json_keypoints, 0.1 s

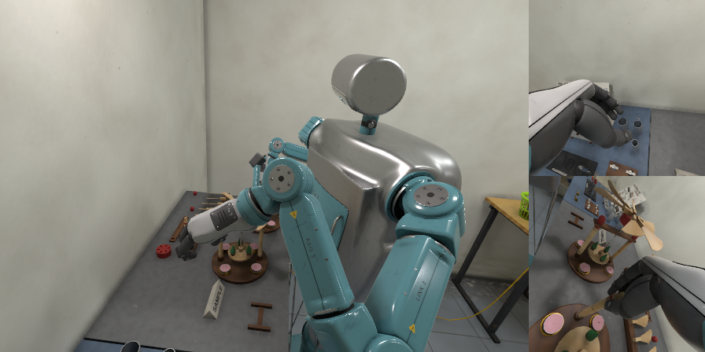R 157 -417 186, 2 1 -100, 82 58 2, 8, tips 15 34 124, 22 57 125, 3 57 126. L 460 131 428, 11 -46 -88, -97 -24 0, 31, tips 15 -23 125, 22 -69 125, 4 -70 125. Base. Camera 500 549 784, -31 -84 -44, -95 31 7
{"right": {"points": [154.7, -418.2, 306.3, 145.1, -425.5, 186.1, 168.0, -409.3, 186.6], "thumb": [15.4, 34.1, 124.4], "index": [21.6, 57.3, 125.4], "middle": [3.4, 57.0, 125.6]}, "left": {"points": [446.5, 185.8, 533.6, 435.0, 124.8, 427.7, 484.9, 137.3, 427.6], "thumb": [15.1, -23.2, 124.6], "index": [21.5, -69.5, 125.0], "middle": [4.3, -69.8, 125.2]}, "base": [0.0, 0.0, 0.000]}

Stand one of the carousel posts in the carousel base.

{"right": {"points": [154.7, -418.2, 304.5, 148.3, -423.1, 184.3, 164.7, -411.6, 184.6], "thumb": [15.4, 41.3, 122.5], "index": [21.0, 53.8, 124.3], "middle": [3.8, 53.6, 124.3]}, "left": {"points": [446.7, 185.8, 533.9, 435.0, 124.7, 428.0, 485.4, 137.4, 427.9], "thumb": [15.2, -22.6, 124.6], "index": [21.5, -70.0, 125.0]}, "base": [-0.1, -0.2, 0.000]}
